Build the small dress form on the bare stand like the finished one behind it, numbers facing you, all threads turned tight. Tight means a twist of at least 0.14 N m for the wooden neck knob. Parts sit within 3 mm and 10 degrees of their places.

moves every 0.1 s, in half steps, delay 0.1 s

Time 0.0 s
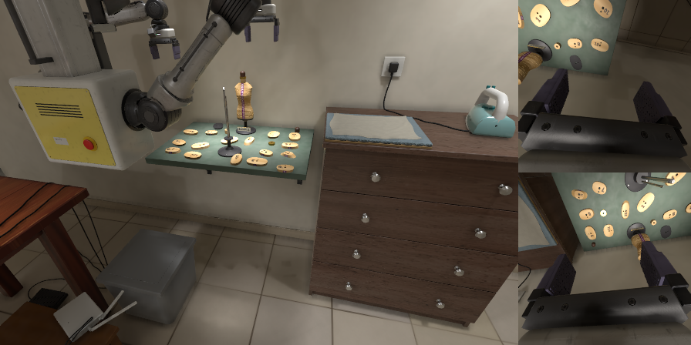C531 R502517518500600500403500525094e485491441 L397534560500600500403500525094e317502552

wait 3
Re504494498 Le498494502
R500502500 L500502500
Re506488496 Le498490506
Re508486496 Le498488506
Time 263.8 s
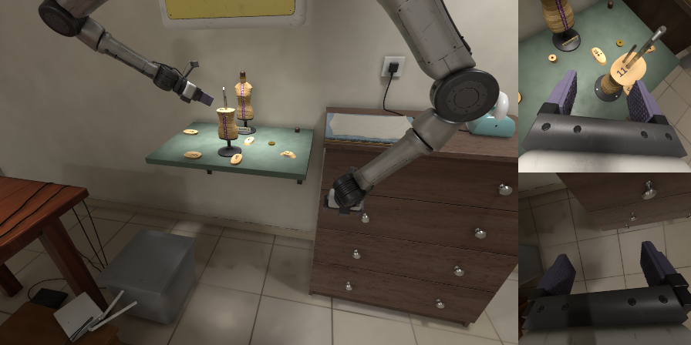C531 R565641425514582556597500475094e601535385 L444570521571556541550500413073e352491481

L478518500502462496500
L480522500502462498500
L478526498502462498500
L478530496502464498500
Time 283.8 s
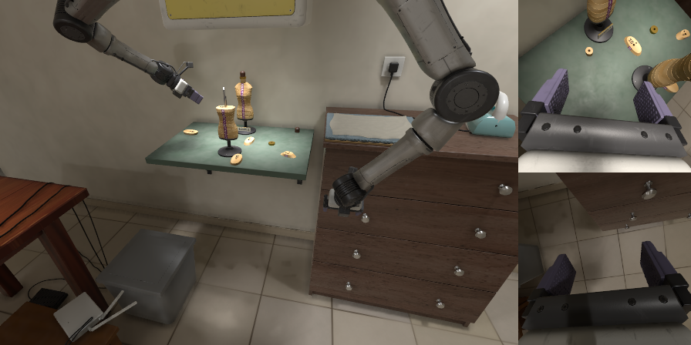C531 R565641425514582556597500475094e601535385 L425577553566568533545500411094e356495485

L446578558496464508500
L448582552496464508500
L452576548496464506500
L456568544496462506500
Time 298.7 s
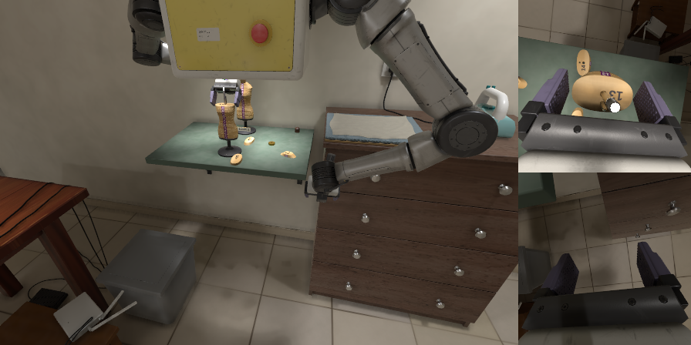C531 R548633438515577562597500477082e607554382 L461574514483576438403500526094e392521522

R410464536514496496494e440548504
R404466525514496496494e430548500
R402470521514498498494e426546502
R408468529514498498494e426542508
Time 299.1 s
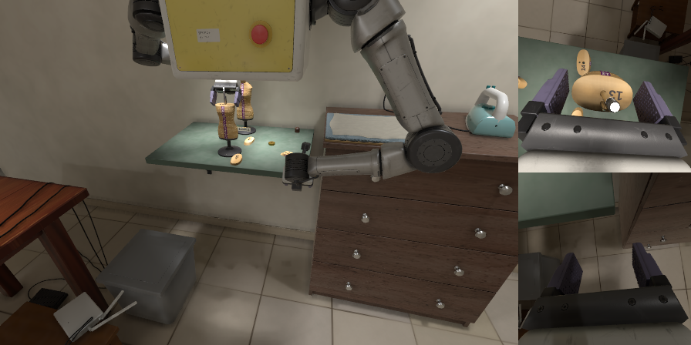C531 R528625445515570570598500479070e594564384 L461574514483576438403500526094e392521522

R414464542512498498494e428540516
R422460554510498498500e432538526
R430458564510496498500e436534534
R436458572508496500500e438532542
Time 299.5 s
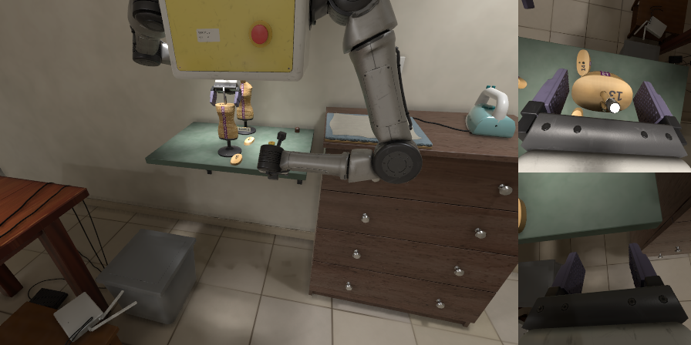C531 R510617455515564576598500480064e579573388 L461574514483576438403500526094e392521522

R438462576508498500500e438530548
R438466578506498500500e434526552
R438472578506498498500e432522556
R436480576e430518558
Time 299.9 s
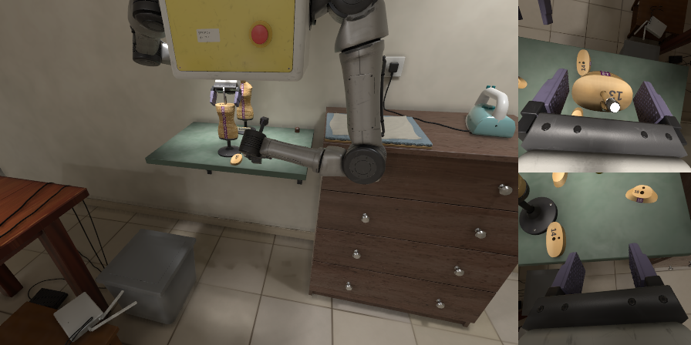C531 R496609472514559579598500482064e565580398 L461574514483576438403500526094e392521522

R430488574504498500500e426514560
R426498572e426508558
R430508564e428502554
R438516552502500500500e438498546
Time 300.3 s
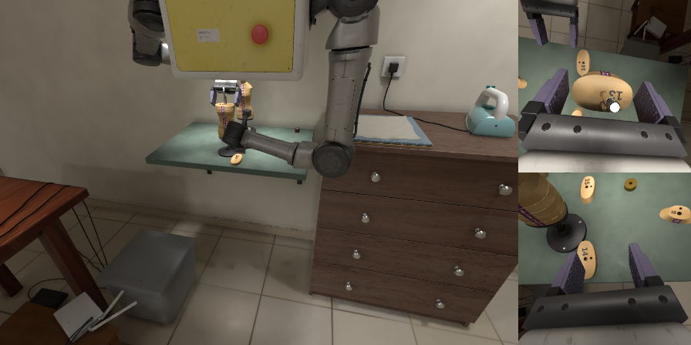C531 R481607489514557581599500483064e549583411 L461574514483576438403500526094e392521522

R450522538502498500500e452496536 L500500500
R466522524502498500500e470496524
R482520512
hold
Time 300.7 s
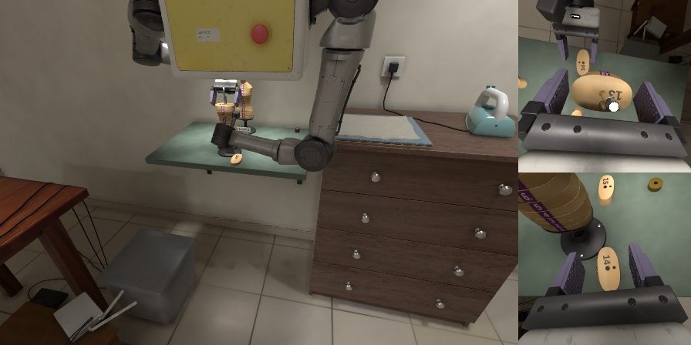C531 R472611496514556582599500483064e538582419 L461574515483576438403500526094e392521522

hold
hold
R500502500
hold
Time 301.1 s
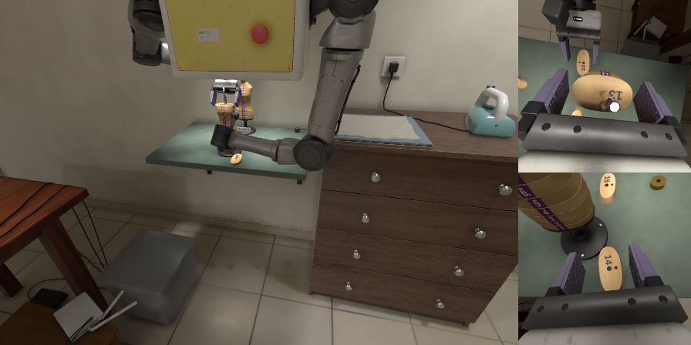C531 R471612496514556582599500484064e537582420 L461574515484576438403500526094e392521522

R500504500
R502520506
R502538510500500500497
R500548510
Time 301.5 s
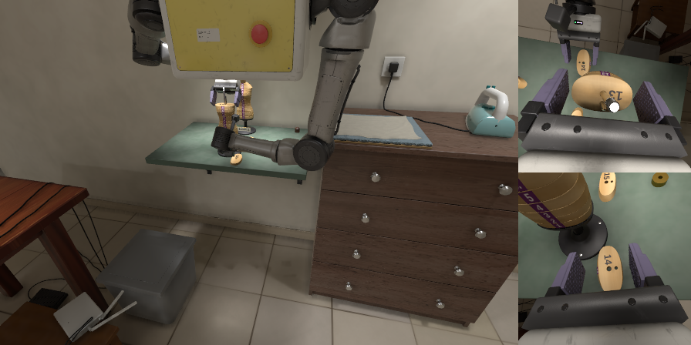C531 R471615497514556582599500484064e536582420 L461574514484576438403500526094e392521522

R500548504
R500538500e498500510
R500524498
R500512500
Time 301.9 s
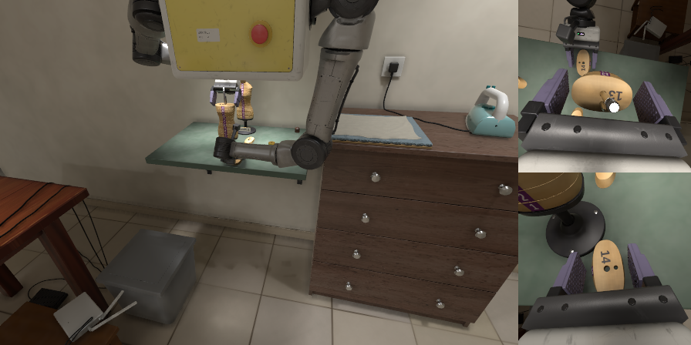C531 R471624498514556582599500483061e535582422 L461574514484576438403500526094e392521522

hold
hold
R500500500500500500497
R500500500500500500496
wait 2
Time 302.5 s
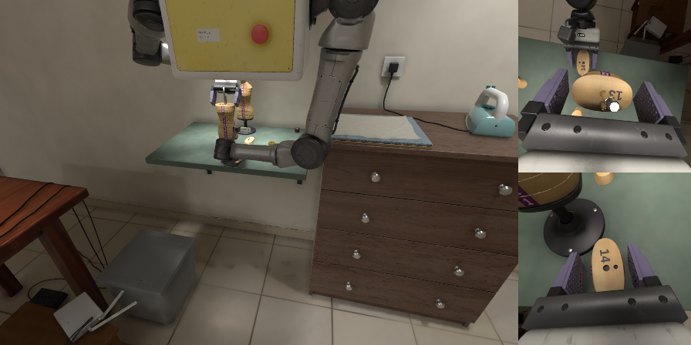C531 R471625498514556582599500484060e535582422 L461574515484576438403500526094e392521522

R500500500500500500497
hold
R500500500500500500497
hold
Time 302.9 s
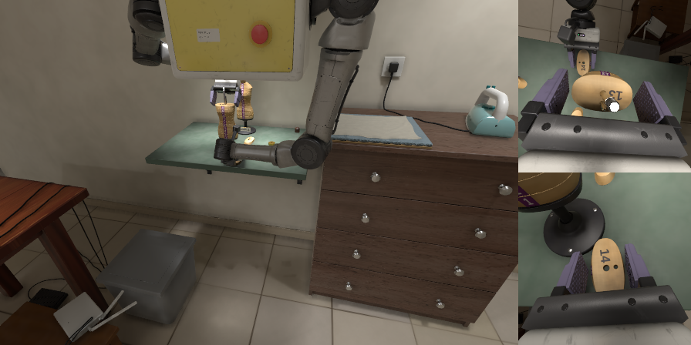C531 R471625498514556582599500484054e535582422 L461574515484576438403500526094e392521522

R500500500500500500497
hold
hold
R500500500500500500497
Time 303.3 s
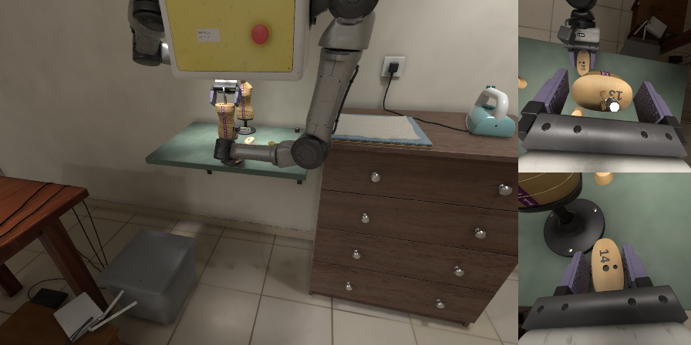C531 R471625498514556582599500484049e535582422 L461574515484576438403500526094e392521522

hold
hold
R518502504
R534502510
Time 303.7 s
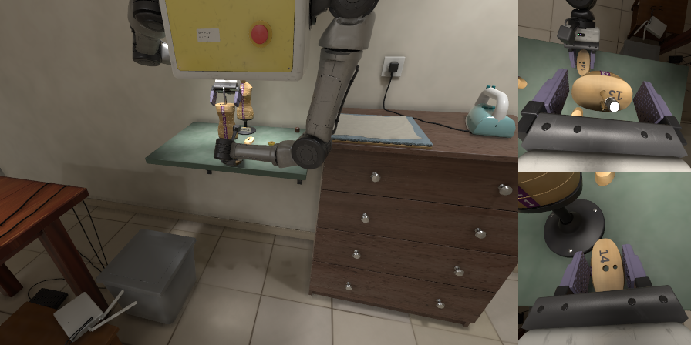C531 R471625498514556582599500484048e535582422 L461574515484576438403500526094e392521522

R538502510
R532502508500500498510
R518502506
hold
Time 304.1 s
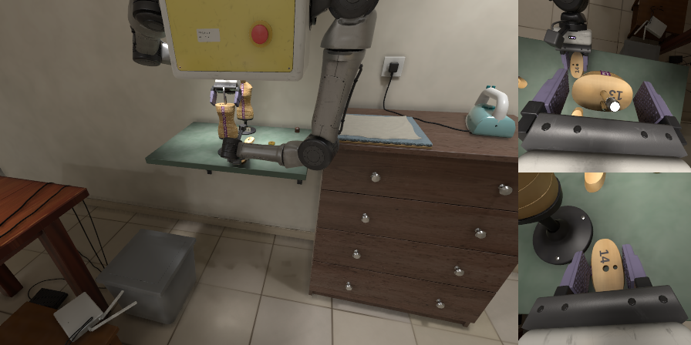C531 R478625500513556582599500484048e541582421 L461574515484577438403500526094e392521522

hold
R500496500
R498478498e506500502
R498458496
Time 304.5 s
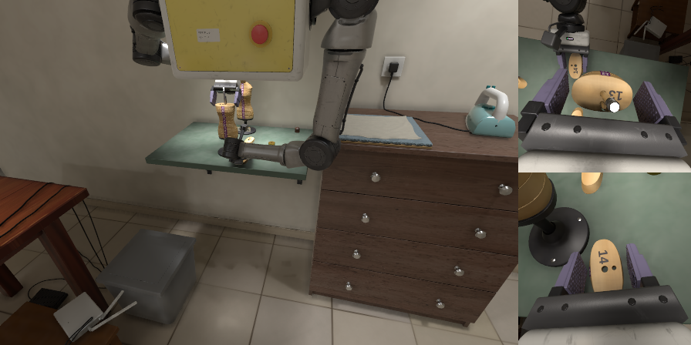C531 R479625500514556582599500484058e541582421 L461574515484576438403500526094e392521522

R500448496
R500454496
R500472498
hold
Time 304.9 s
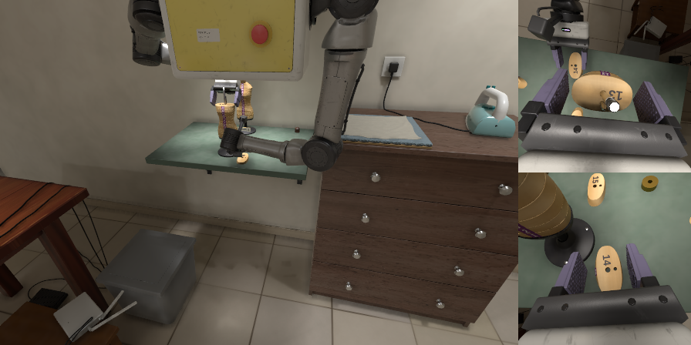C531 R478615499513556582599500484058e542583420 L461574514484576438403500526094e392521522

hold
hold
R504478490500494502500e520500498 L506492520
R508456482498486502500e538502494 L510484542502500500500
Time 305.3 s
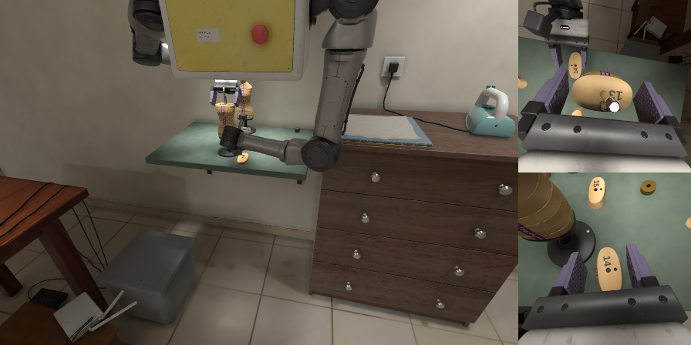C531 R478614499513556582599500484058e542583420 L461574515483576438403500526094e392521522

R516444472496476500500e554502488 L518478562506500500500
R518444466496470500500e564500488 L522476570508500498500
R518460464496472500500e562496490 L526484566512498496500
R516480470498476500500 L526496554516498496500
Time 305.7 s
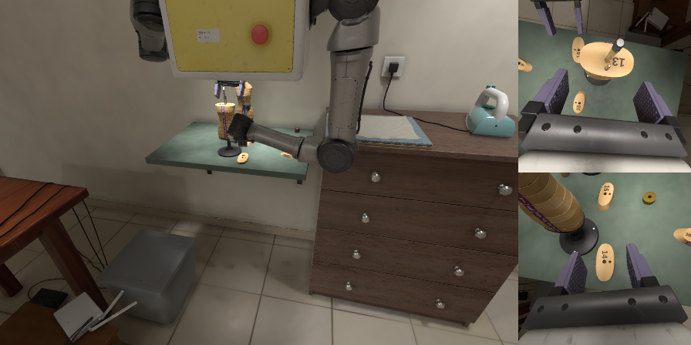C531 R482602492498558581600500503058e553583418 L465569528485579441403500525094e397518525

R510492480498484500500 L518504536514498498500
R506496486498490500500 L512504522510498498500
R500498494500494500500
hold
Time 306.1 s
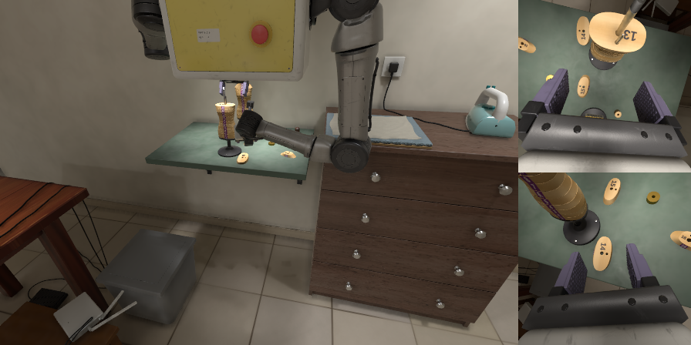C531 R484600488489559580599500514058e562582416 L469569535487585448403500524094e401517527

L500500500
hold
B500501500
B500510500
R500500500 B500524499
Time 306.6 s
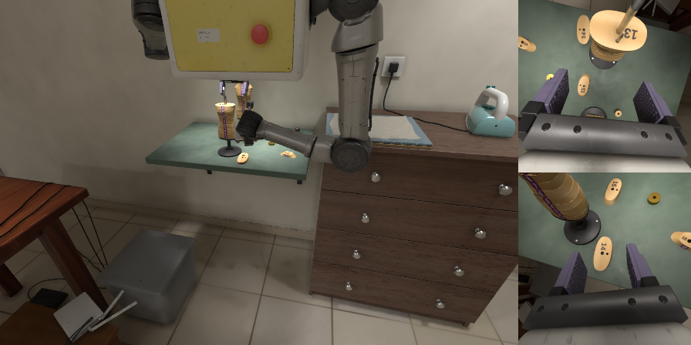C531 R483600488488559580599500514058e562582416 L469570536487585448403500524094e401517527

B500539498
B500547498
B500546498
B500537498
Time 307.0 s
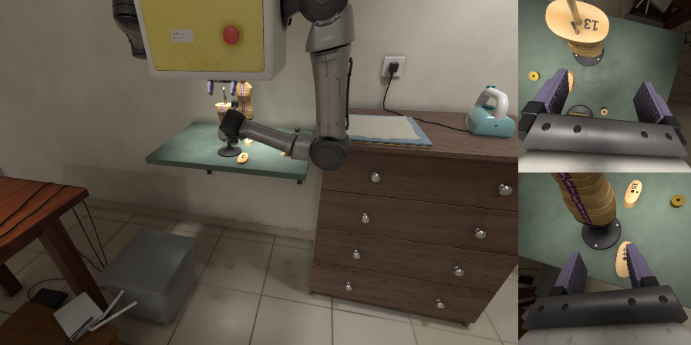C531 R467600492489559580599501514058e548582420 L453569540487585448403500524094e387517531

B500521499
hold
hold
hold
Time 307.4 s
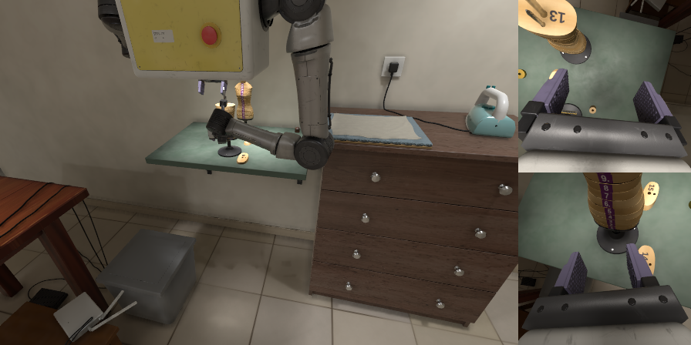C531 R459600494489559580599500513058e538582422 L445569542487585448403500525094e377517534

hold
hold
hold
hold
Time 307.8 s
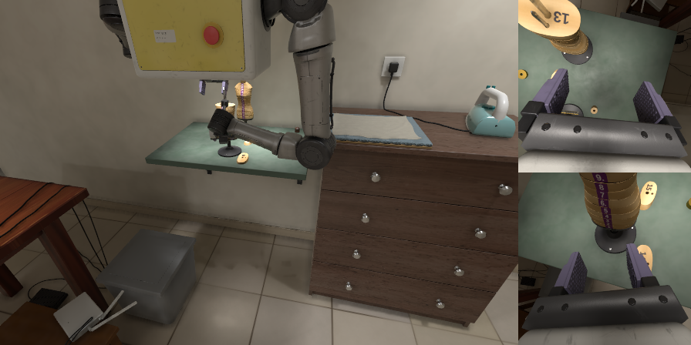C531 R460600494489559580599500514058e538582422 L446569542487585448403500525094e378517534

R508498506502492500536 L480484510
R516500514506484500500 L460472520502500500500
R524506516510476502500 L446486530504500498500
R530510512514472504500 L442510530
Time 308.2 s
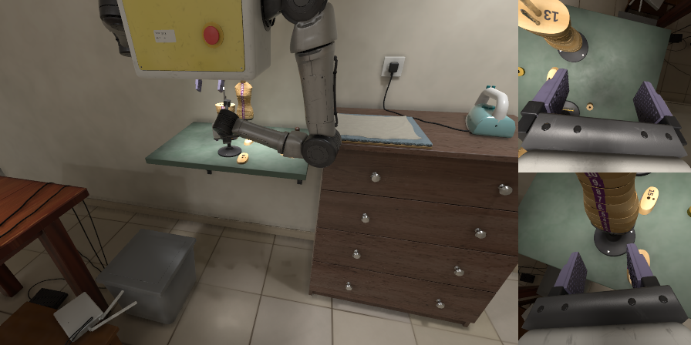C531 R462600496482557581598500521063e543581424 L440566545487585449403500525094e374515534

R532514500518472506500 L456520522502500500500
R534514488522474510500 L474518514
R546508474524476512500 L486510506
R560500462524478512500e584460454
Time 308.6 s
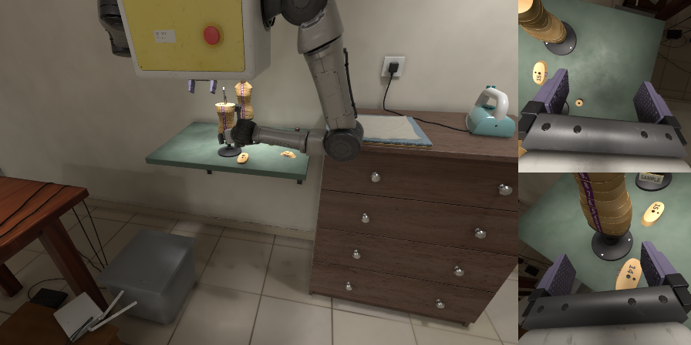C531 R470603495463543582591500541094e558576424 L432569550488586450403500525094e369515531

R576488458522480512500e588450448
R586478462520480510500
R582472470516476510500
R566474478512470510500
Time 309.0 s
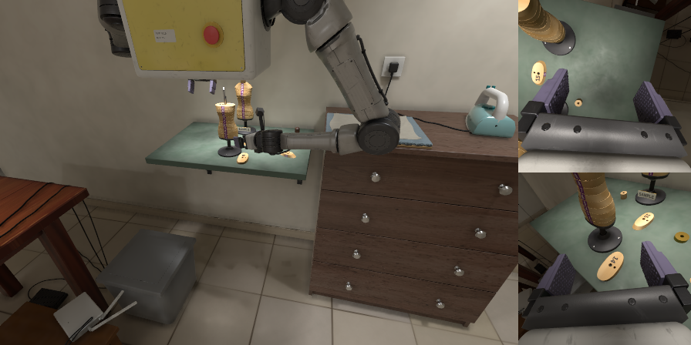C531 R486600486447527581584500555094e577566413 L432569549488586450403500525094e368514531

R544482490508466506500 L500500502
R524490496502464502500
R506498504498464498500
R494504510496464494500
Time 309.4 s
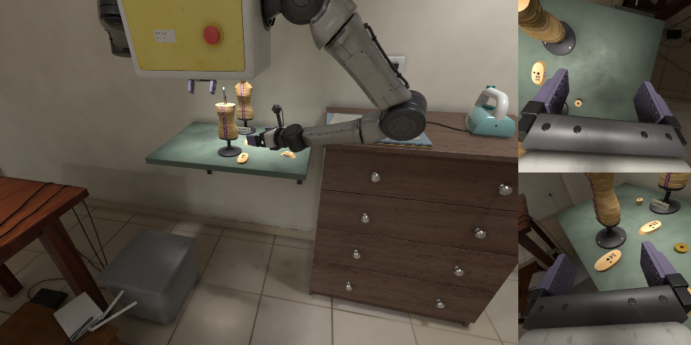C531 R495596484427522565567500574094e590555411 L432570549487586450403500525094e369515531

R480508516494466492500
R470512520492466488500
R460514522492468486500
R458516526492470482500
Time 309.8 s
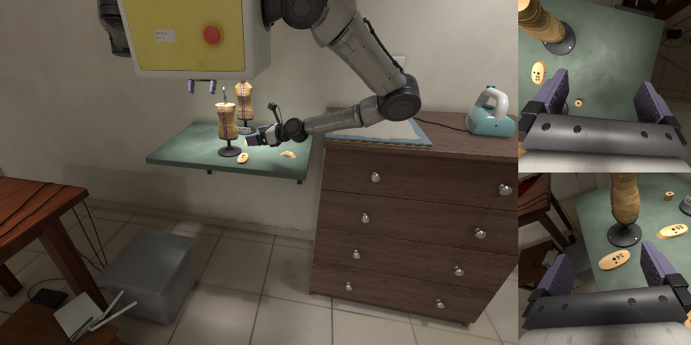C531 R490599487415530543545500589094e595549432 L432570549487586451403500525094e369515531

R454520530492472478500
R454524534492474476500e460520560
R458528532490480472500e456526548
R468532528492486470500
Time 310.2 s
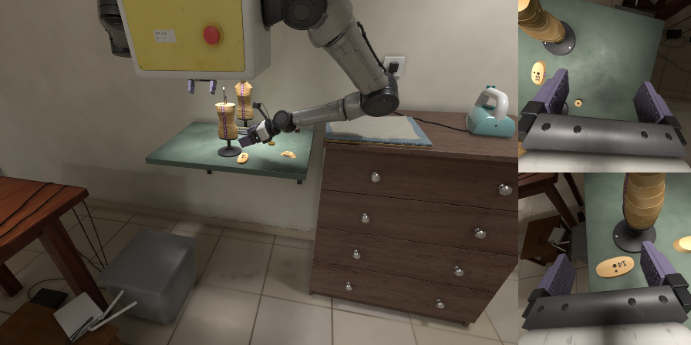C531 R480603494415547523526500596094e589551448 L432570549487586450403500525094e369515531

R480534514494490472500
R490530504496490478500
R498528498498490486500
R500522498498492492500
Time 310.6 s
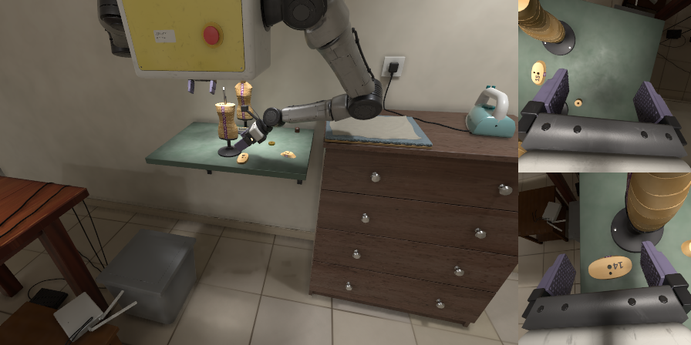C531 R476610497423563514518500598094e581556454 L432570549487586451403500525094e369515531

R500512498
hold
hold
hold
R494520502
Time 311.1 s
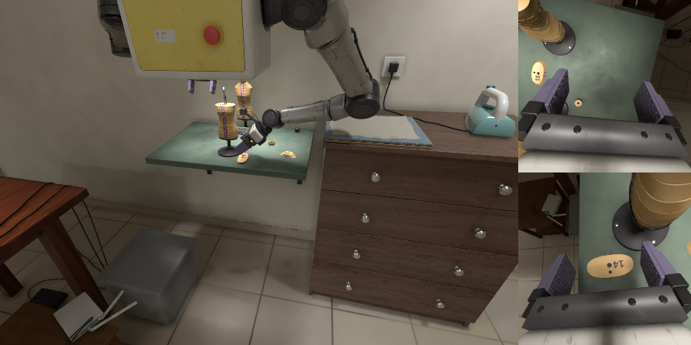C531 R476613497425565512516500599094e580556456 L432570549487586450403500525094e369515531

R490540502
R492550500
R498548500e482506512
R500538502
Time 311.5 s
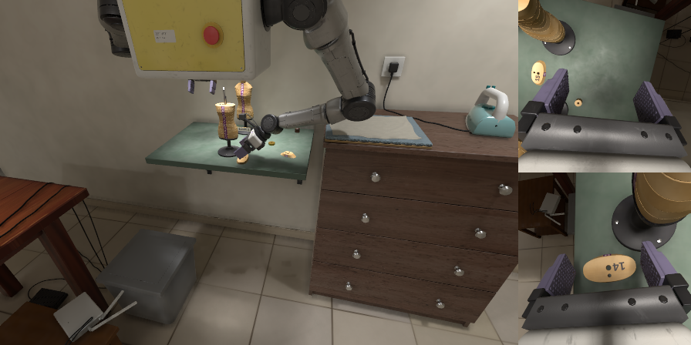C531 R475620497424564512516500599094e577558457 L431570549487586450403500525094e369515531

R500524502
hold
hold
R502500500
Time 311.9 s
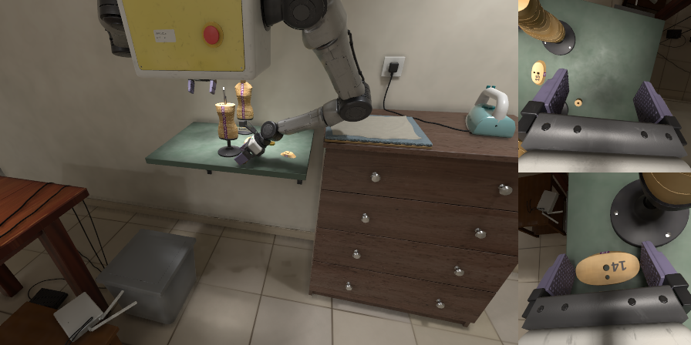C531 R475625497424564512516500599094e574559458 L432570549487586450403500525094e369514531

hold
R500500500500500500494
hold
hold
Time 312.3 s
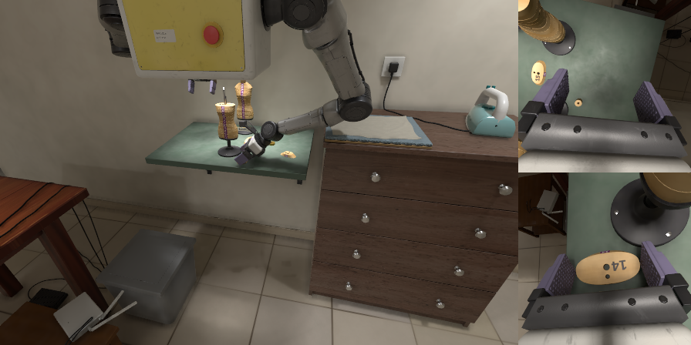C531 R475625497424564512516500599093e575559458 L432570549487586450403500525094e369515531

R500500502500500500494
hold
R500500500500500500494
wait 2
R504482512500498504500
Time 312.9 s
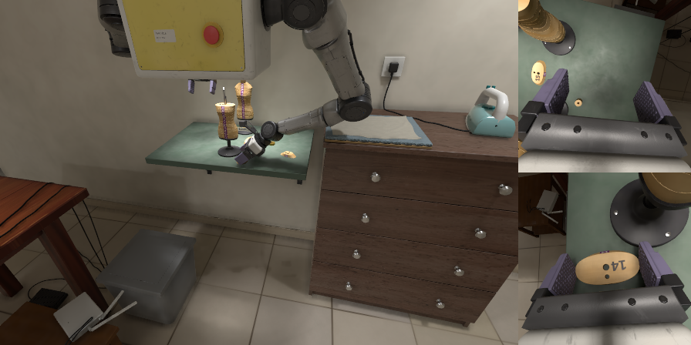C531 R475625497424564512516500599088e575558458 L432570550487586451403500525094e369514531

R508462528502494506500
R520450550502484506500e514472528
R528442562500476508500e512474526
R532426554500470506500e518464532
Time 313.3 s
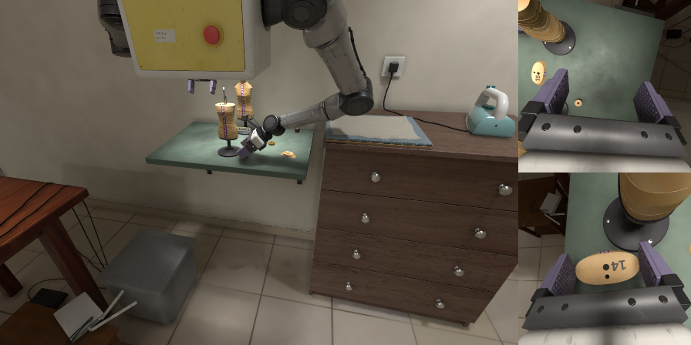C531 R477619503422562508510500600088e577554462 L432570550487586451403500525094e369514531

R534412538500466500500
R536404522500464498500
R536402510500464498500
R532402498500464498500
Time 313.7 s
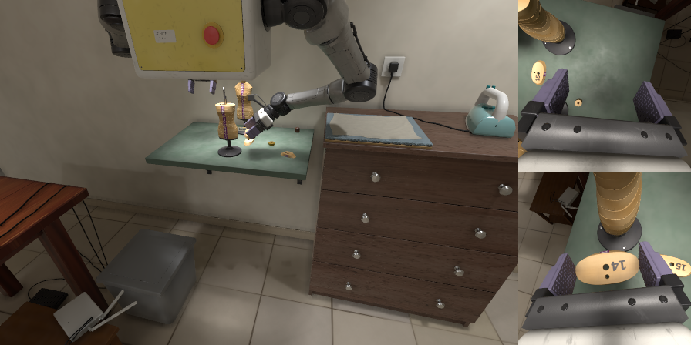C531 R485601512421561489486500599088e582545470 L432569550487586451403500525094e369515531

R528400492500464498500
R522400484500464498500e518442530
R514402480500464498500
R502404474502462496500
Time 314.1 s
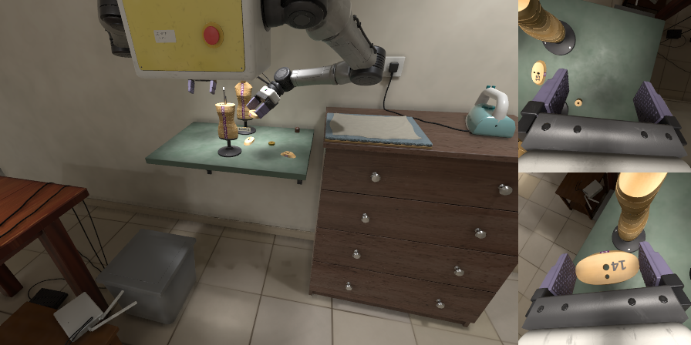C531 R491579510428562469460500592088e587533475 L432570550487586450403500525094e369515531

R490410470502462496500
R478422472502464496500
R468434476500464498500
R460450484500464500500
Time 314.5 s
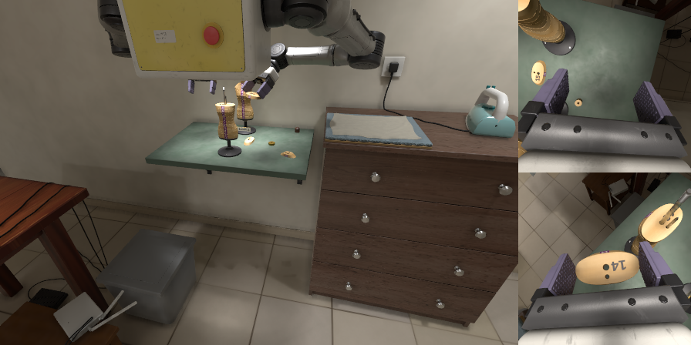C531 R490559504441565451436500577088e585523483 L432570549487586450403500525094e369515531

R456464496500464500500
R450472508500464500500
R446478518500464500500
R438484526500464500500
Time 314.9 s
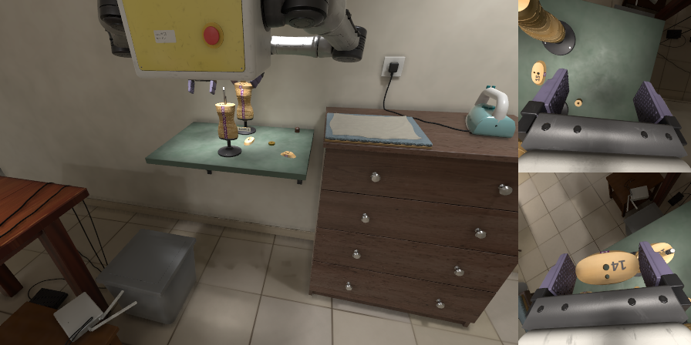C531 R480550503457565437417500556088e573520495 L432570549487586450403500525094e369515531

R436490534498466500500e398474555
R438498536500472500500e404472545
R448504536500476500500e412484532
R462512524500484500500
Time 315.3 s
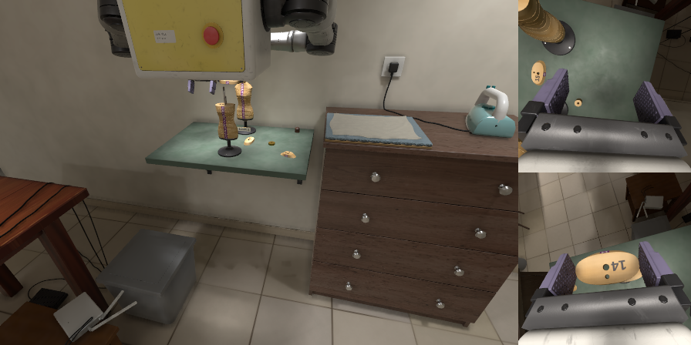C531 R467548510474564428406500534088e552515507 L431569550487586451403500525094e369515531

R478514514500490500500
R492510506
hold
hold
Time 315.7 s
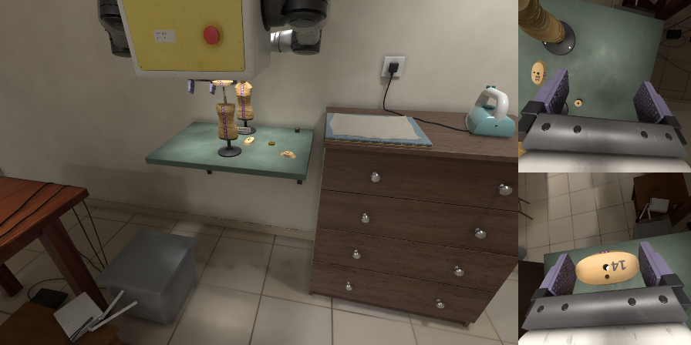C531 R461550514481564426403501525088e542515509 L432570549487586450403500525094e369515531

hold
R498504500
R498508502
R500512502
